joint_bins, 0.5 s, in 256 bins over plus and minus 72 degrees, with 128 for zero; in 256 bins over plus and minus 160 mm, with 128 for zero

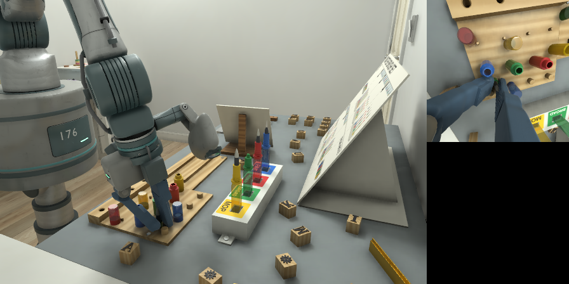R joints 25 58 83 18 39 -11, 627 -225 22, 9 17 -98, 46 86 19, 10. Torso joints 250. Base. Camera 915 -613 336, -40 85 -34, 91 42 -2

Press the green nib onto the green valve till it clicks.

128 125 130 127 129 129 14 128 128 128 128
